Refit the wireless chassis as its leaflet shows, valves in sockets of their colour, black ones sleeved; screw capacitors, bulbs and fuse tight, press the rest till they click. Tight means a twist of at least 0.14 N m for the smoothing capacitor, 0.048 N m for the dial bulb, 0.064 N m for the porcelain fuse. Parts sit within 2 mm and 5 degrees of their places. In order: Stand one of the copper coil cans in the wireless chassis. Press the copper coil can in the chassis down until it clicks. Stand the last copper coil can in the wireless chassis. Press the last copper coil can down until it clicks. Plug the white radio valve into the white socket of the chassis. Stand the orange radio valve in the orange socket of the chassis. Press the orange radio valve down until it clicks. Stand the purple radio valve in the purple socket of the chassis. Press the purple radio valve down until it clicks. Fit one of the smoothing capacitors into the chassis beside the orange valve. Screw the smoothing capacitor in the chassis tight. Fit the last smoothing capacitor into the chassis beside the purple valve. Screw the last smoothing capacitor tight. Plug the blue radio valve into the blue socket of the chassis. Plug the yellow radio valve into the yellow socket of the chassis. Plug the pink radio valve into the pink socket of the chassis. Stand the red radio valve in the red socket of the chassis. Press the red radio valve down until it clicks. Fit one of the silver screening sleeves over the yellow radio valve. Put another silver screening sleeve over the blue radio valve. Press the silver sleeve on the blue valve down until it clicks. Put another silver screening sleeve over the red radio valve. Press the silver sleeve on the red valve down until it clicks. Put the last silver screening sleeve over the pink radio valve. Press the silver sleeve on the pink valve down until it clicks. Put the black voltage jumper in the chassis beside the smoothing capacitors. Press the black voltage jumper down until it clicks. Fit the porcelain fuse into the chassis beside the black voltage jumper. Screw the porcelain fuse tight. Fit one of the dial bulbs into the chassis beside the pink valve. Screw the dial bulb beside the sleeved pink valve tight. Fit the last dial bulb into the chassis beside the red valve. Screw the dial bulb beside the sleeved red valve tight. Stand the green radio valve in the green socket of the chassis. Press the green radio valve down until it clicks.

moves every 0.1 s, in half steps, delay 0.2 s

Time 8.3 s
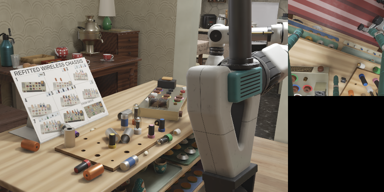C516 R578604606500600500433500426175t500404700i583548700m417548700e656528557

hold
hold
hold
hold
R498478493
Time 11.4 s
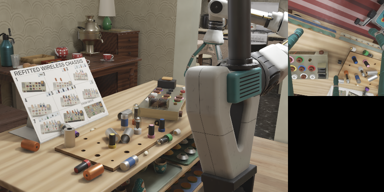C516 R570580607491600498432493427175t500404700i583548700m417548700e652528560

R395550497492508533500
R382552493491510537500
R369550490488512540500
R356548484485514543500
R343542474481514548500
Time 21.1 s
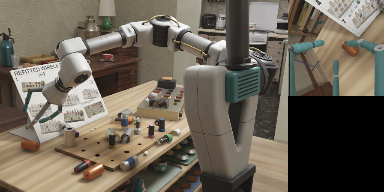C516 R405606536437571532563571468069t500457699i534520699m466520699e520528562

R499514499t500500501
R499516499t500503500i497498500m503498500
R500516497t500504500i494496499m506496499
R500514497t500515497i481489495m519489495
R500514497t500504500i498499500m502499500
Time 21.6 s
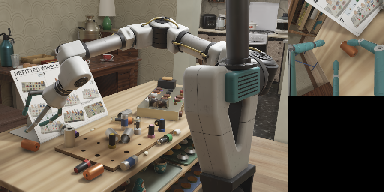C516 R404609536437571532563571468062t500461700i532518700m468518700e519530562

R500516497t500510498i489494498m511494498
R500518497t500496501i507504502m493504502
R500518497t500498501i504502501m496502501
R499520499
R499522499
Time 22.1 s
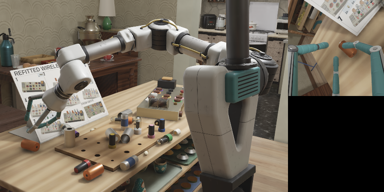C516 R404612536437571532563571468048t500468699i526515699m474515699e518532562

R499528499
R500530497
R500524497
hold
hold
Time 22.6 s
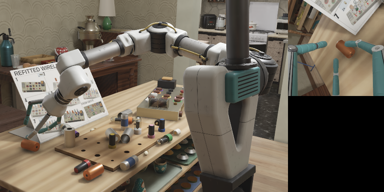C516 R404617536437571532563571468052t500467700i528516699m472516699e517535562

hold
hold
R501520499e499500499
R501538499500498500500
R501556499
R500560497
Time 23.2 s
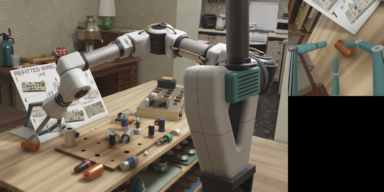C516 R404619537437571532563571468052t500467700i528516699m472516699e517535562

R501554499
R503542497
R501526499
hold
hold
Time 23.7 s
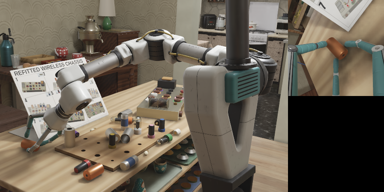C516 R404630536437571531563571468052t500467700i528516699m472516699e516541561

R500502497
Rt500503500i498499500m502499500
Rt500508500i493496500m507496500
Rt500502500i498499500m502499500
Rt500506498i492496498m508496498
Rt500506498i493496498m507496498
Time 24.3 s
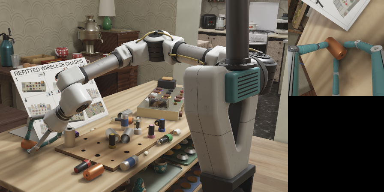C516 R404630536437571531563571468042t500472700i523513699m477513699e516542561

Rt500507498i492495498m508495498
Rt500507499i491495498m508495498
Rt500508499i490495498m510495498
R500500497t500509498i489494497m511495497
R500492497t500509498i487493496m513494496
R500480497t500510498i486492496m514493496
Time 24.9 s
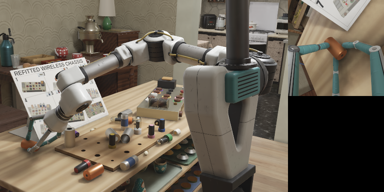C516 R404630536437571531563571469037t500475699i522512699m479512699e516542561

R501464499t500510498i484492495m516492495
R501454499i482492494
R501448499t500505498i481493494m517495495e509464502
R500452497t500503499i480494494m517497495
R501466496m518498495
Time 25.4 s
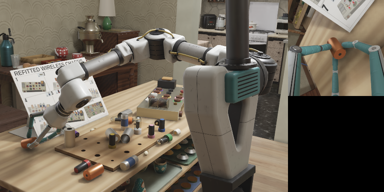C516 R404624537437571531563571468030t500481697i522510699m480509698e517538562

Ri481495494
Ri481496495m519499495
R500500497t500502500i482496495
Ri482497495
Rt500501500m518499495
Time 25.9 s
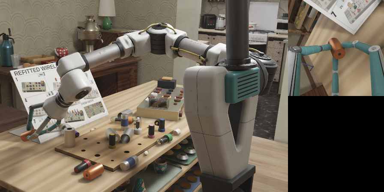C516 R404619536437571531563571468030t500482697i522511699m480510698e517535562

R500492497i480497495
R500476497i480496494
R500454497i480497494
R500434497t500499500
R500428497m519499495
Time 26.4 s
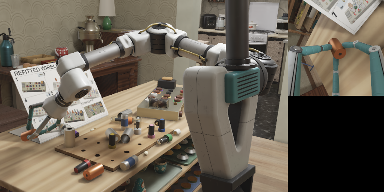C516 R404618537437571531563571468031t500482697i522512699m480511698e518534562

R501436499
R500454497t500505498i484492495m514493496e510472501
Re506482500
hold
hold
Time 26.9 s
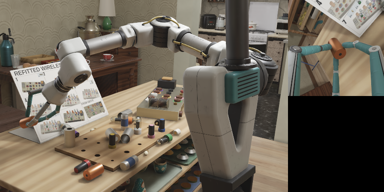C516 R404605537437571531563571468031t500482697i522511699m480510698e520527562

Rm515496495
R501500496
B500499500
Rm515496496 B501494500
Ri483494495 B503485500
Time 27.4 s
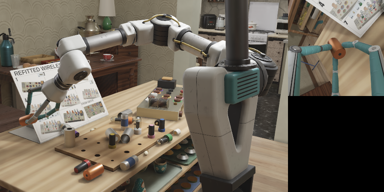C516 R404604536437571531563571468030t500482697i522510699m480509698e520527562

B505474500
Rm516497496 B507463500
Rt500504499 B509454500
B511447500
B512441500
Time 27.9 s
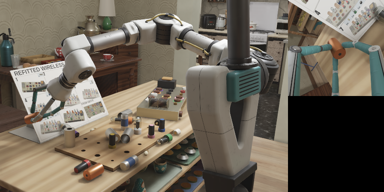C516 R410604546437571532564571469030t500482697i522511699m480510698e529527576

Ri483495495 B513436499
B514433499
Rm516496495 B514433500
R501502499 B513433500
B513435499
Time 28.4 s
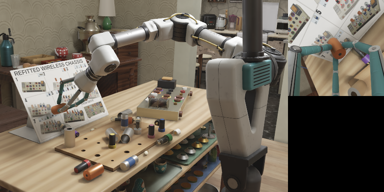C516 R428604576437571531563571468030t500482697i522511699m480510698e546527605

Rm516497495 B512439499
B511446500
Ri482495495 B509453500
B508461500
B506471500
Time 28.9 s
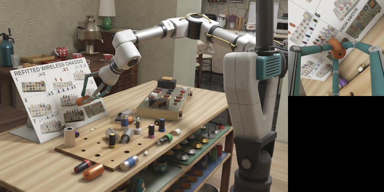C516 R445604605437571531563571468030t500482697i522511699m480510698e561527631

B504482500
Rm517497496
hold
Rt500503500m517497495
hold
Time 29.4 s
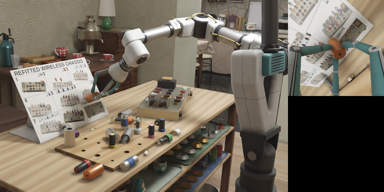C516 R450604614437571531563571468030t500482696i522511699m480511698e565527638

hold
hold
hold
hold
hold
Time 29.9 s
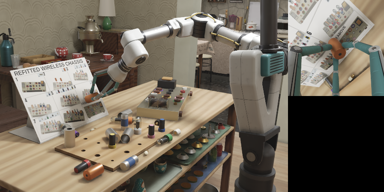C516 R450604613437571531563571468031t500482697i522511699m480511698e566527639

Rm518497495
hold
hold
R510492507i481495495
R521482521503498497500
R542478546505494488500t500502499i481495494
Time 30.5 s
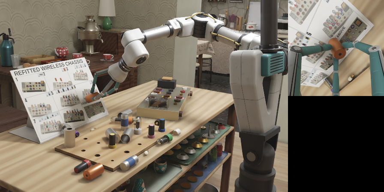C516 R450604614437571531563571468031t500482697i522511699m480511698e566527639

R560480567509490478500
R574486582514482467500
R577490591517476457500
R579494592518470447500
R576496592518466441500e536486519
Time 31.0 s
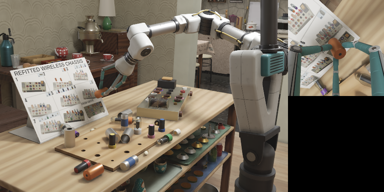C516 R462601627446578532576562479031t500482697i522511699m480511698e577523647

R576496592515462438500e529490515
R576496592512460438500e522494512
R577498593509460439500
R576498592507458439500
R577500593502456440500
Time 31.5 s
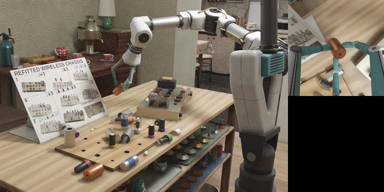C516 R479601646473592530596526506031t500482697i522511699m480511698e583522650

R577502593500456441500
R576502595495456442500
R576502592493456442500t500502500i481496495
R576502592490456442500
R577504593489460447500i481496494m519496494
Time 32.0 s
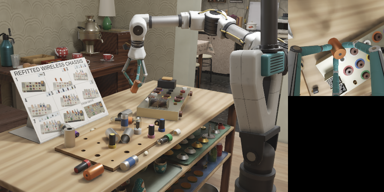C516 R497601666504597526593487536031t500482697i522511699m480511698e583524651

R577508591488466457500
R574510582490476467500
R562514569493484481500
R547516550497492489500m518497495
R528512528
